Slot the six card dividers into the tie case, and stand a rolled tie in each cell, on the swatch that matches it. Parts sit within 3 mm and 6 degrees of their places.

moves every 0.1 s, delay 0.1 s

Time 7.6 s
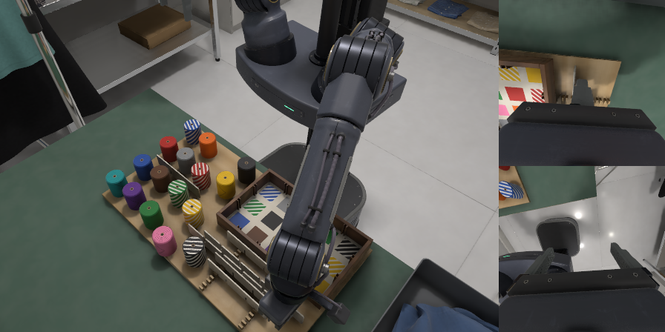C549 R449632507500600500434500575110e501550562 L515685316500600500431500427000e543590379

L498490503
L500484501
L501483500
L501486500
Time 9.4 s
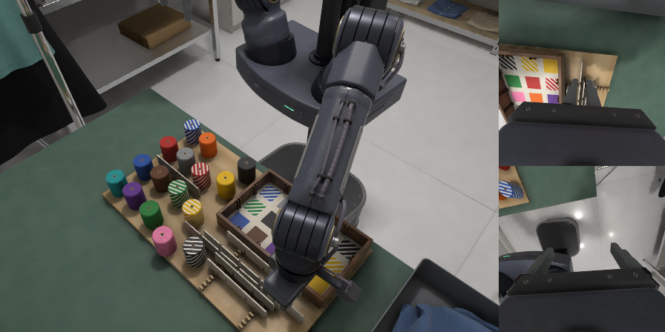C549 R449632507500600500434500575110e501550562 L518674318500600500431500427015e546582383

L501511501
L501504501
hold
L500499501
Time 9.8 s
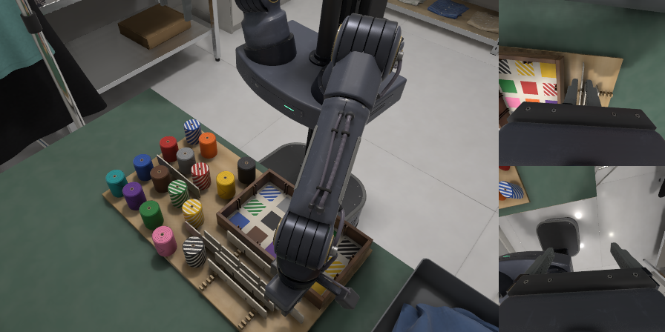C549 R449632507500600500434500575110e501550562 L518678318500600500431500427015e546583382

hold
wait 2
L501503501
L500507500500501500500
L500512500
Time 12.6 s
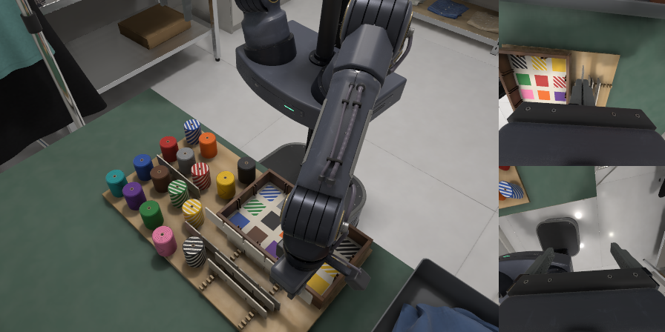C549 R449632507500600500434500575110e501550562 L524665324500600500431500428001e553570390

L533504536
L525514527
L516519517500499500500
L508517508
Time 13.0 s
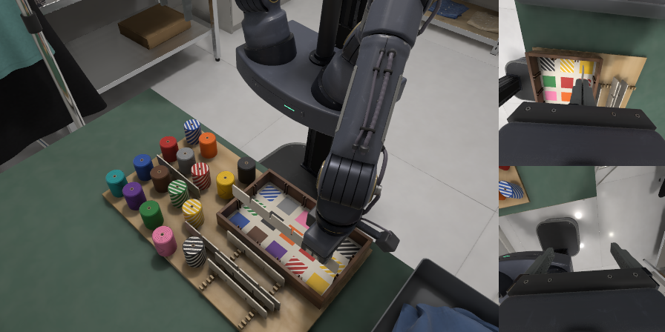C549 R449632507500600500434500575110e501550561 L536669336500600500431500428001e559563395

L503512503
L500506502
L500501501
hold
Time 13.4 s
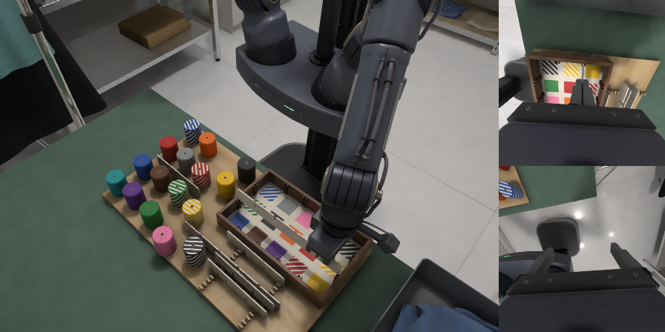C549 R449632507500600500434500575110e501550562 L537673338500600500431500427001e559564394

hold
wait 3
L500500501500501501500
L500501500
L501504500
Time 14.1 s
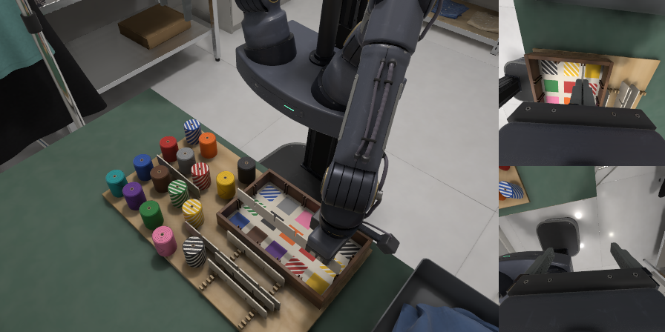C549 R449632507500600500434500575110e501550562 L537674337499600500431500428001e559564393

L500506500
L500508501
L500507501
L501504501
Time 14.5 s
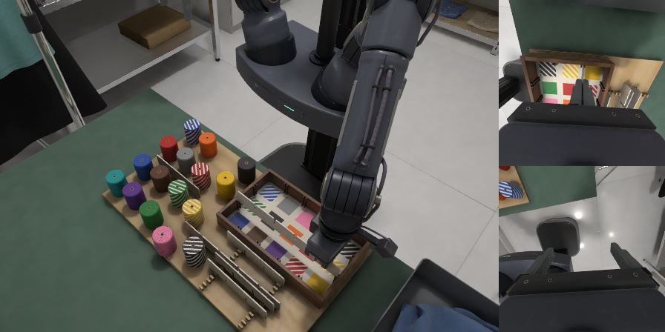C549 R449632507500600500434500575110e501550562 L537677337499600500431500428001e558566392

hold
hold
hold
L500504501
L500509501
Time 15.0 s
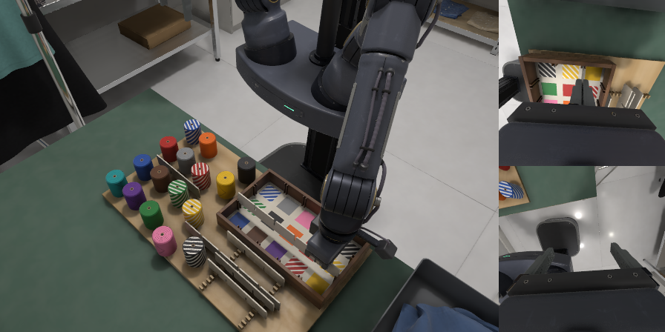C549 R449632507500600500434500575110e501550562 L537678337499600500431499428001e558566392

L500512501
L501511500
L501509500
L500507501
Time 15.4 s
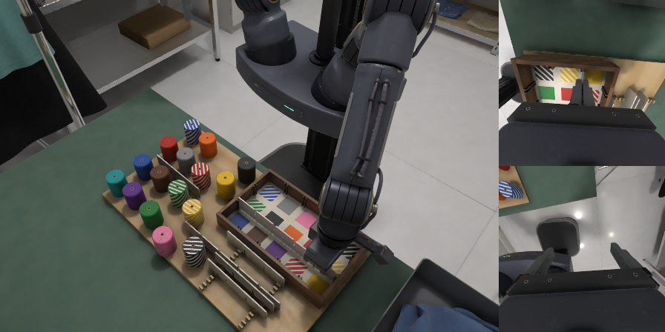C549 R449632507500600500434500575110e501550562 L537683337499600500431500428001e557569389

hold
hold
L501500501500500500519
hold
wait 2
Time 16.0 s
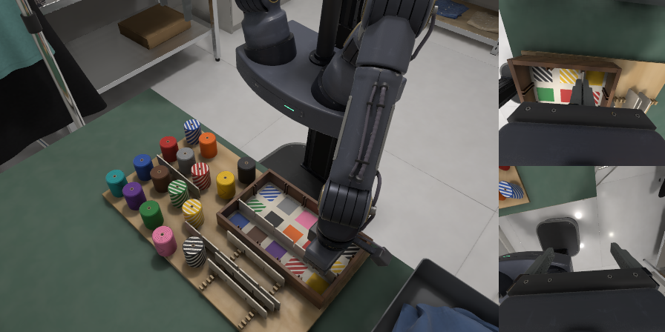C549 R449632507500600500434500575110e501550562 L537684337500600500431500428007e556569389

hold
hold
L500499500
hold
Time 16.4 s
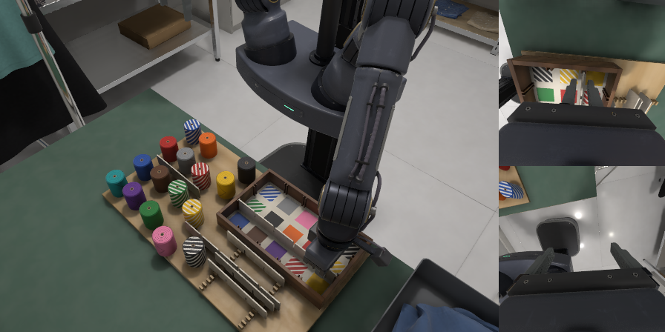C549 R449632507500600500434500575110e501550562 L537684338500600500431500428020e556569389

hold
hold
hold
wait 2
L501493501
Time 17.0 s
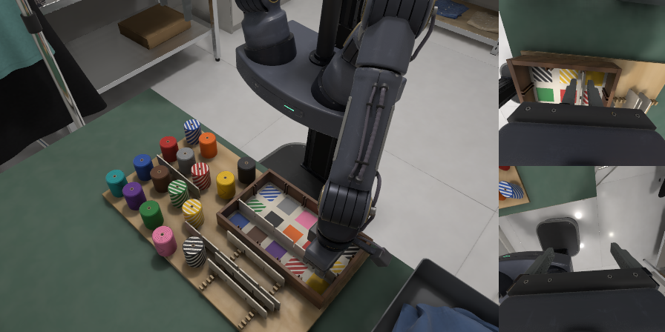C549 R449632507500600500434500575110e501550562 L537684337500600500431500428020e556569389

L501485501
L500476501
L497472502e508488510
L487475505
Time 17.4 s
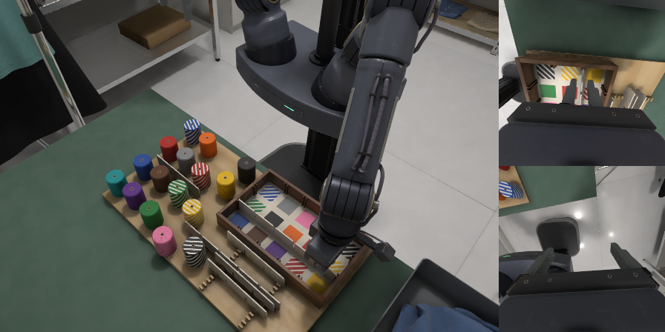C549 R449632507500600500434500575110e501550562 L537677337500600500431499428020e559565393

L476481509500500500495
L462489513
R500500501 L453494516
L449498517
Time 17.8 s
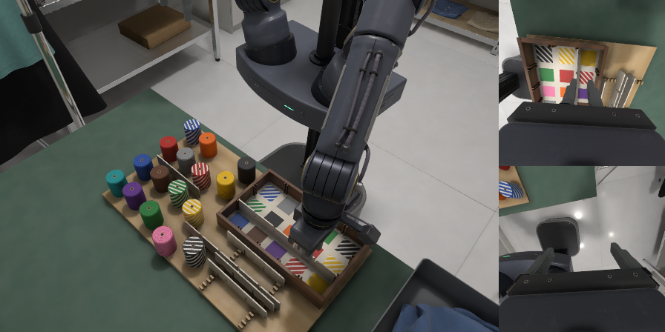C549 R449632507500600500434500575110e501550561 L524670342499600500431500428020e553563396

L450499517
L449499518
L449499518
L450499517500499500500
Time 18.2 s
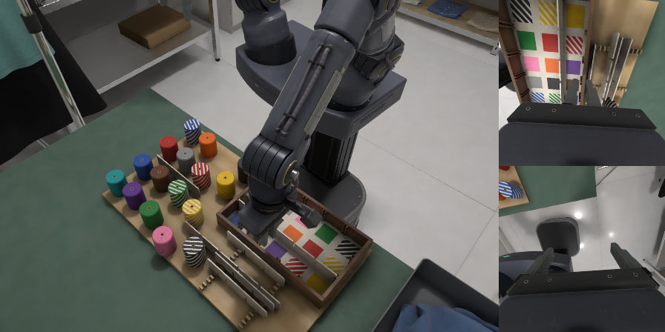C549 R449632507500600500434500575110e501550562 L502670350500600500431500428015e541566399

L450500517
L450501517
L452502516
L460506514
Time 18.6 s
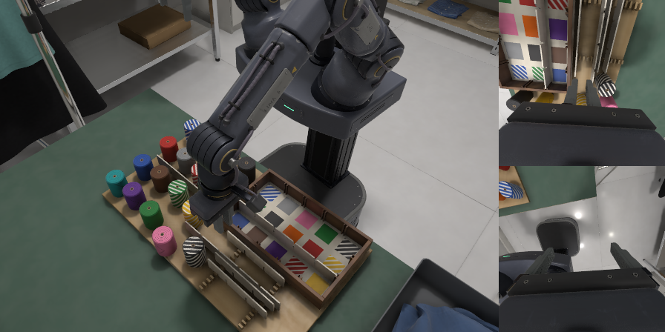C549 R449632507500600500434500575110e501550562 L480670357500600500432500427015e528572403

L470510510
L483511506
L493509503
L499504501
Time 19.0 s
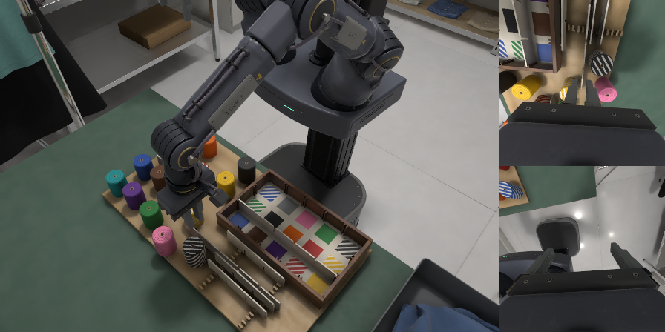C549 R449632507500600500434500575110e501550562 L469674361500600500431500427015e522576404

L501501500
hold
hold
hold
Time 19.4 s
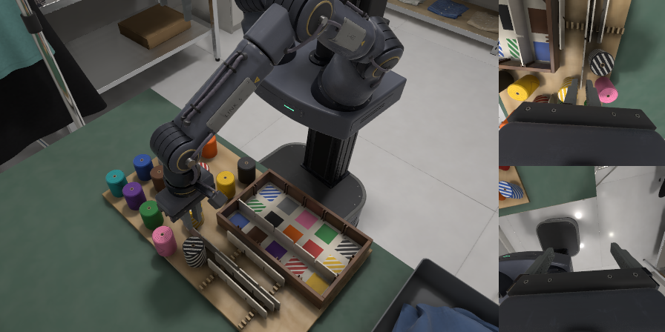C549 R449632507500600500434500575110e501550562 L468675361500600500431500427015e522577404

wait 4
L502505500
L502512499
L502518499
L501519500
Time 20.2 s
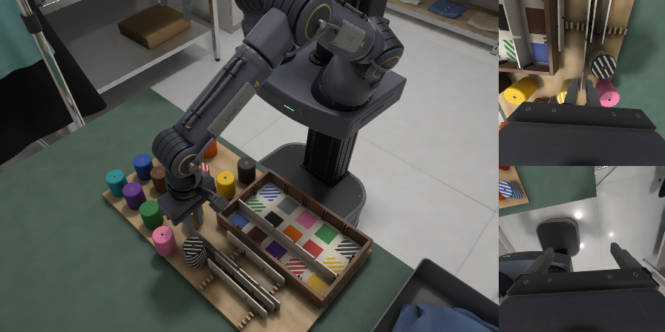C549 R449632507500600500434500575110e501550562 L469680361500600500432500427015e521579402

L500516501
L500511501
L501505500
hold
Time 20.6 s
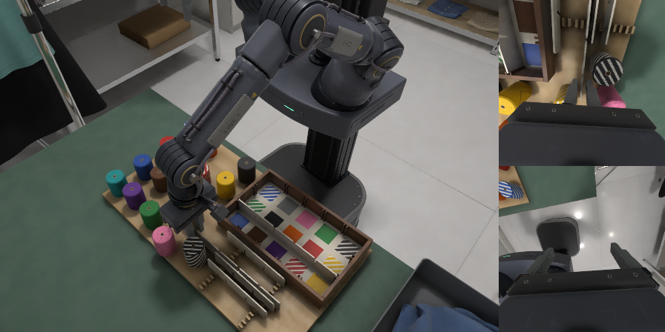C549 R449632507500600500434500575110e501550562 L469685361500600500431500427015e519582402

hold
L501499500500500500485
hold
hold
hold
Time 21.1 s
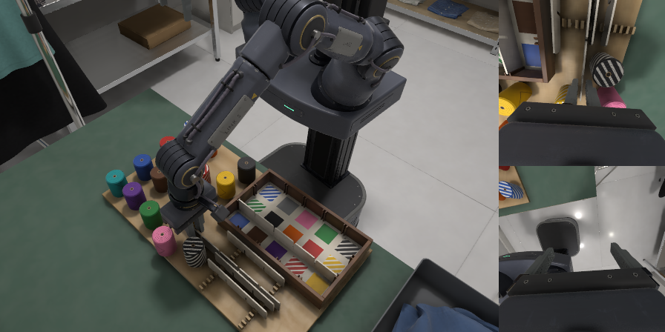C549 R449632507500600500434500575110e501550562 L469685361500600500431500427002e519582401

hold
hold
L501493501
L501485501
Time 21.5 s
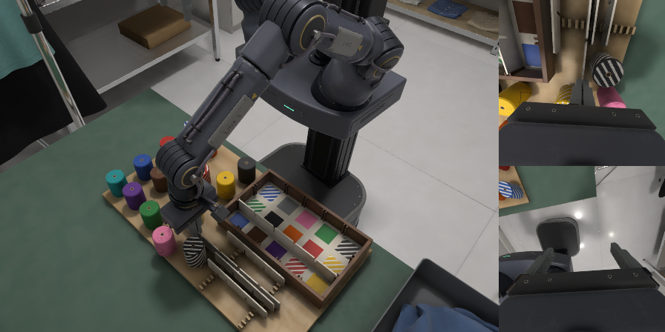C549 R449632507500600500434500575110e501550562 L469685361500600500431500427001e519582402

L500473500
L501465500
L503465502
L507470504
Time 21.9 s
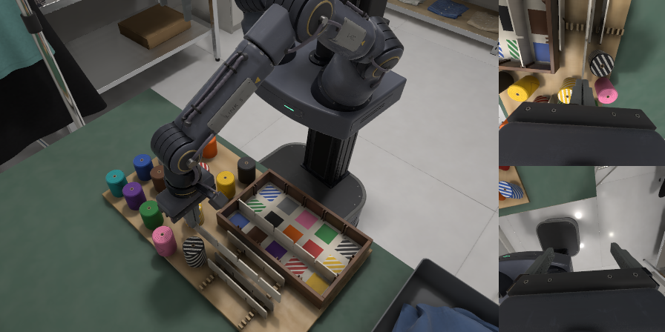C549 R449632507500600500434500575110e501550562 L469673361500600500431500427001e522577403

L518478511
L529485518
L539491524
L544495527
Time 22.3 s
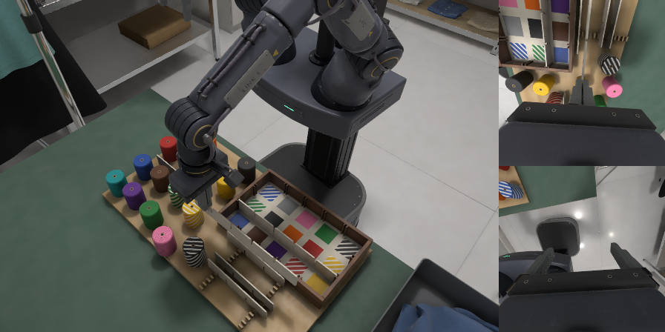C549 R449632507500600500434500575110e501550562 L480665368500600500431500427001e533564409

L546498528e534475511
L545500528
L542504527
L539507525
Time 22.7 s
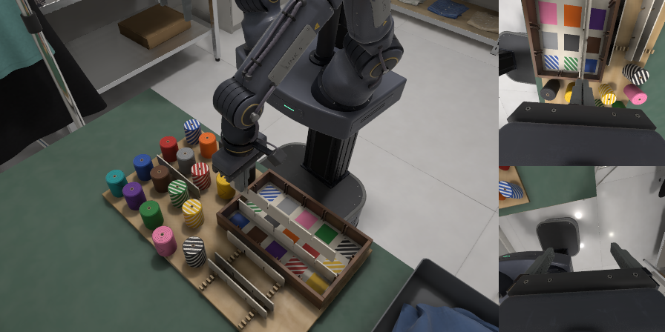C549 R449632507500600500434500575110e501550561 L499665379499600500431499427001e547554414

L529513518
L519518511
L509517506
L503511502
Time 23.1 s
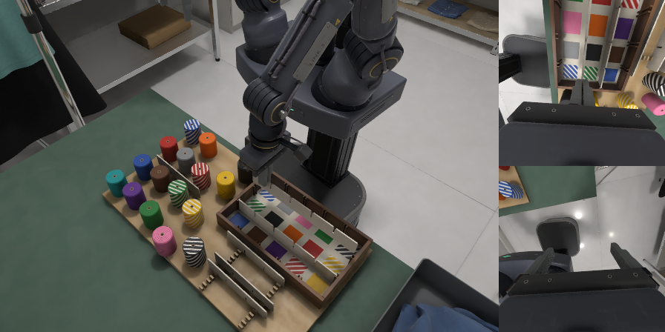C549 R449632507500600500434500575110e501550561 L508672384500600500431500427001e549553414

L501505501500501500500
hold
L501499500500500500500
hold
hold
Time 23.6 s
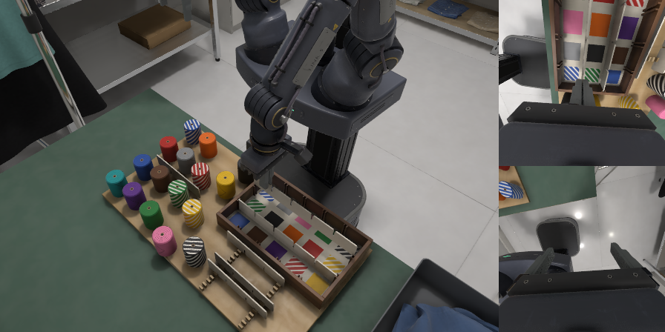C549 R449632507500600500434500575110e501550561 L508673384500600500431500428001e548554414

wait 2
L501502500
L500505500
L500506501
L501506501
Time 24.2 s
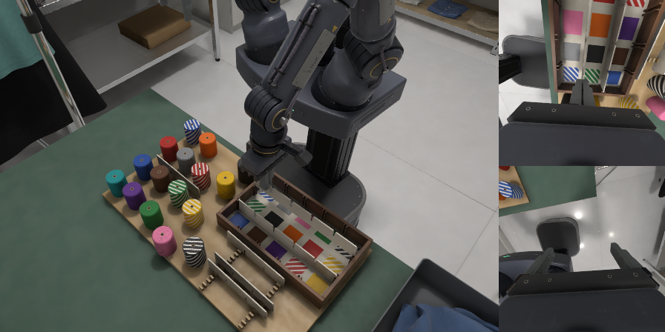C549 R449632507500600500434500575110e501550561 L508675384500600500431500428001e547554413

L501506500
L501505500
L501502500
hold
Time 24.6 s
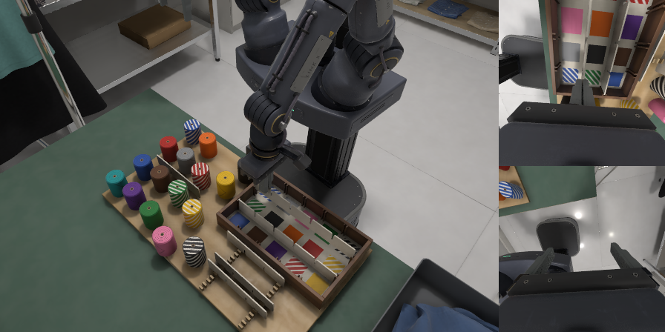C549 R449632507500600500434500575110e501550561 L508677384500600500431500428001e546555412

hold
L501504501
L501509501
L501512500
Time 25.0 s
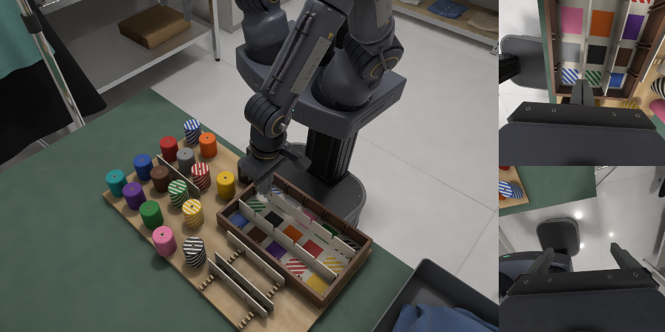C549 R449632507500600500434500575110e501550561 L508679384500600500431500428001e544556411

L501512500
L501510501
L501507501
hold
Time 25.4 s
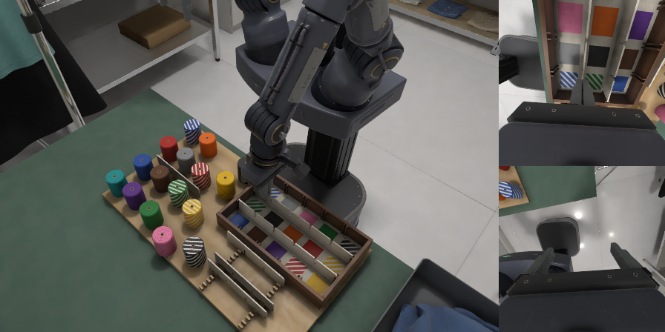C549 R449632507500600500434500575110e501550561 L508684385500600500431500428001e541559410

hold
L500501500500500500519
hold
hold
hold
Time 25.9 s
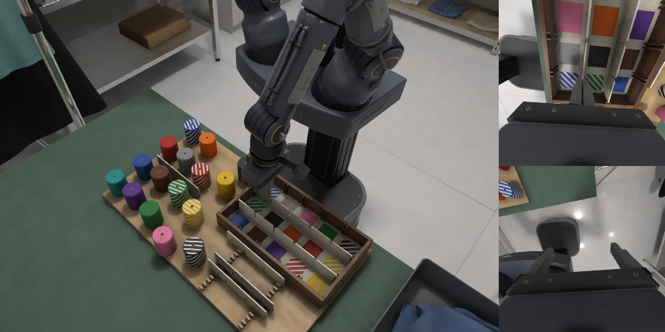C549 R449632507500600500434500575110e501550561 L508684384500600500431500428001e541559410

hold
hold
hold
hold
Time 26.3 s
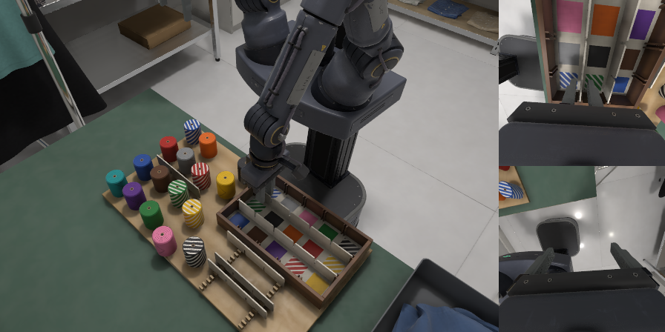C549 R449632507500600500434500575110e501550561 L508684384500600500431500428020e541559409

L501499500
hold
hold
L501493501
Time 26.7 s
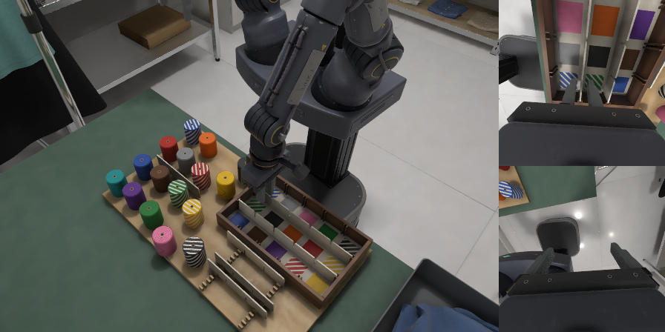C549 R449632507500600500434500575110e501550561 L508684384500600500431500428020e541559409

L501486501
L501478500
L500474498500500500490
L498475490
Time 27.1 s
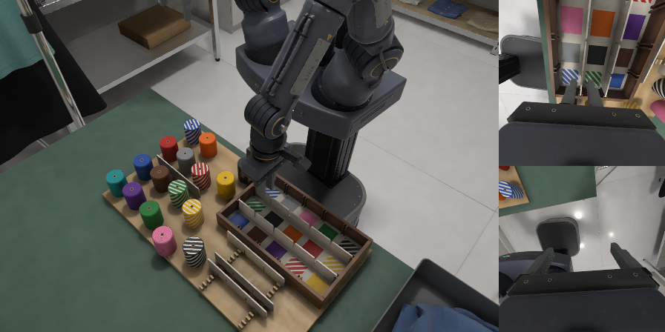C549 R449632507500600500434500575110e501550561 L508677384500600500431500428020e544556412

L496480479
L493488466
L491494456
L490498452
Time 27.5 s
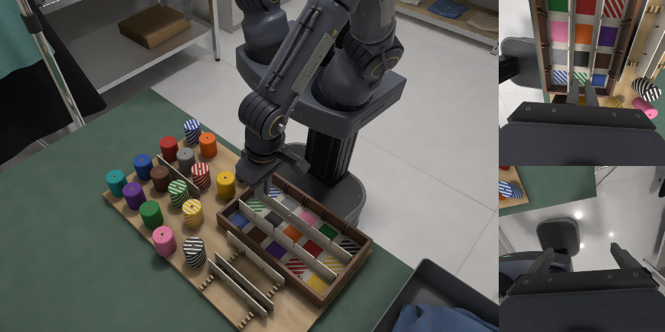C549 R449632507500600500434500575110e501550561 L505670371500600500431500428010e546557409

L490499451
L490499452
L489500451
L490504453
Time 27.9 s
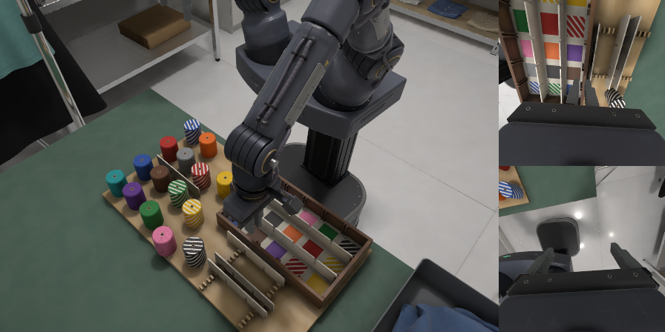C549 R449632507500600500434500575110e501550562 L499670349500600501431501428010e540567399

L491507456
L493513466
L495517477
L498515488
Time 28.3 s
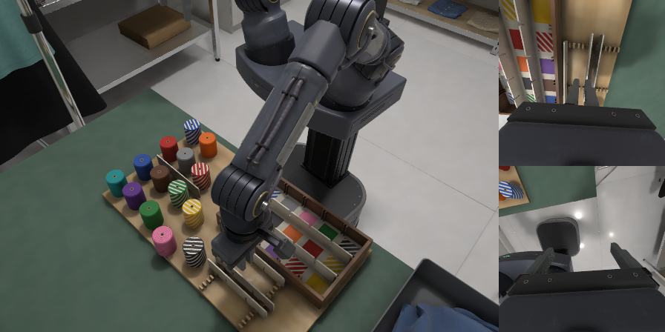C549 R449632507500600500434500575110e501550562 L496676334500600501431501428010e535579390

L499509496
L500504500
hold
hold
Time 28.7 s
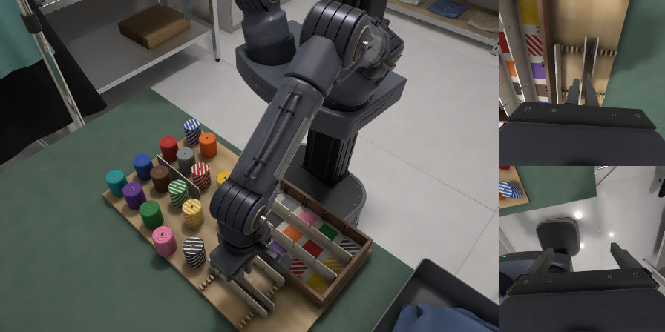C549 R449632507500600500434500575110e501550562 L495678333500600500431500428010e535581389

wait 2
L500503500
L500507500
L501512501
L501514501
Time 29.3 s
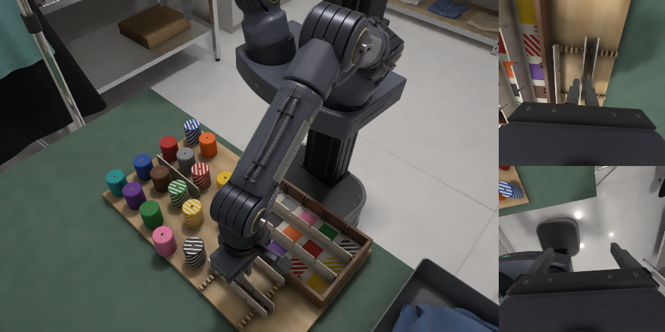C549 R449632507500600500434500575110e501550562 L495682333500600500431500428010e534583388

L501511501
L500507500
L500503501
hold
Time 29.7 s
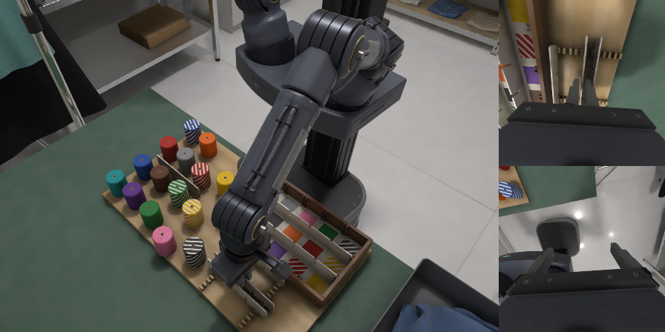C549 R449632507500600500434500575110e501550562 L495685333500600500431500428010e533585387

hold
L501499500500500500490
hold
hold
hold
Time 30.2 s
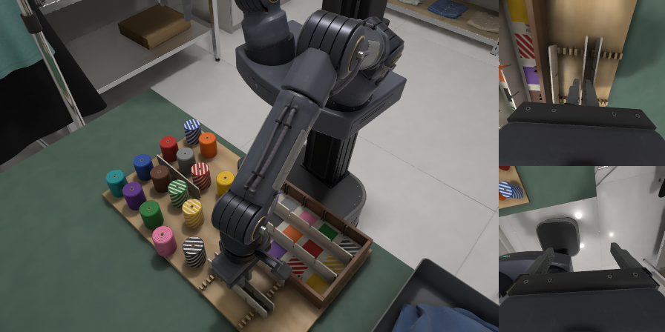C549 R449632507500600500434500575110e501550562 L495685333500600500431500428002e533585387

hold
hold
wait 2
L500492501
L500484501
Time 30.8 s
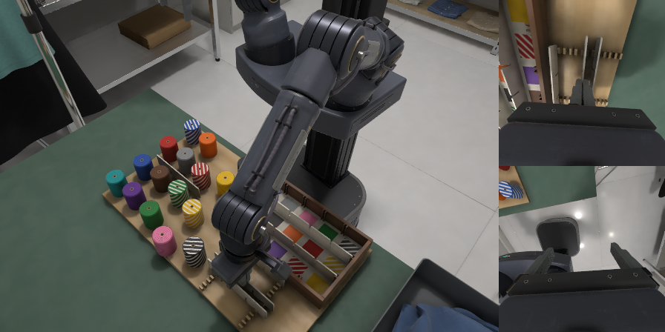C549 R449632507500600500434500575110e501550562 L495684333500600500431500428001e533584388

L501472501
L502464501
L502465502500503500500
L503472505500507500500
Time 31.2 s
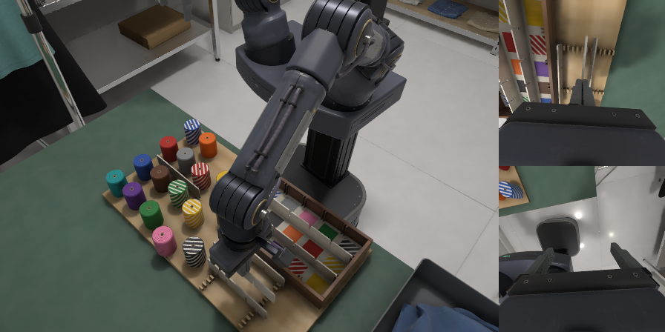C549 R449632507500600500434500575110e501550562 L496671333500600500430500429001e536578391

L506481509500512500500
L509488513500516500500
L510493515500518500500
L509495515500519500500e515489503
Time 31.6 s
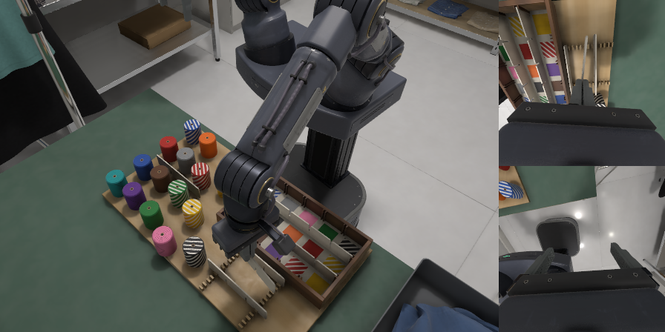C549 R449632507500600500434500575110e501550562 L499665338500600500416500446001e541571394

L509497515500519500500
L510498514500519500500
L510498514501518500500
L510498514501518500500
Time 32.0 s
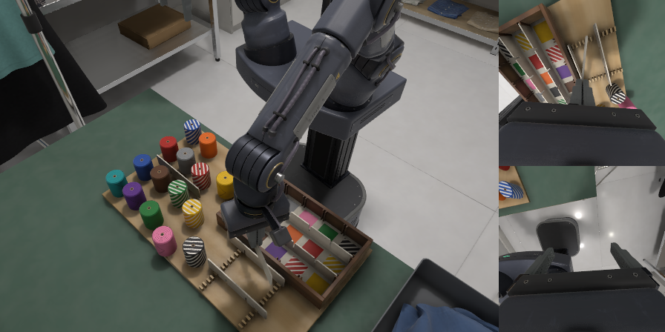C549 R449632507500600500434500575110e501550562 L503664344500600500404500472001e547567395

L509499514500519500500
L509499515500519500500
L509499515500518500500
L509499514500519500500
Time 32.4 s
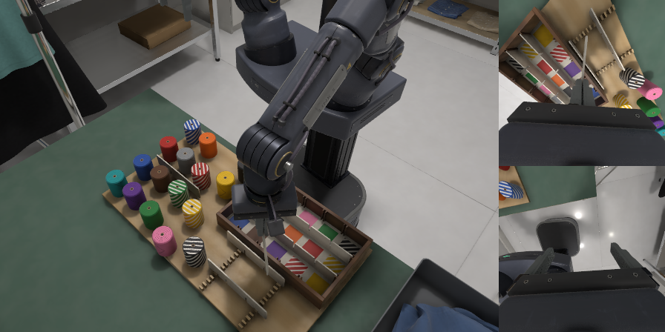C549 R449632507500600500434500575110e501550562 L507664350500600500400500500001e552563397

L510500514500518500500
L510500514500519500500
L510500515500519500500
L510501515500519500500
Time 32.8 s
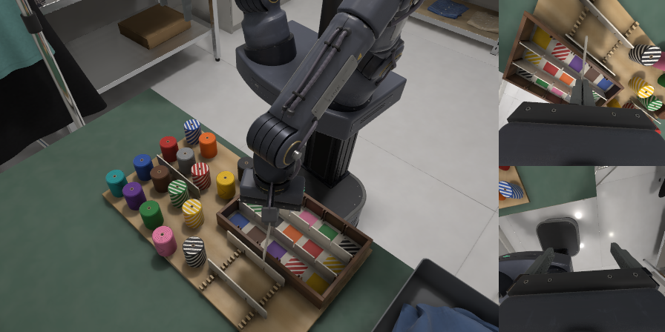C549 R449632507500600500434500575110e501550562 L511665356500600500404500528001e557560399

L509501515500518500500
L509502515500518500500
L509503514500518500500
L510506514501518500500
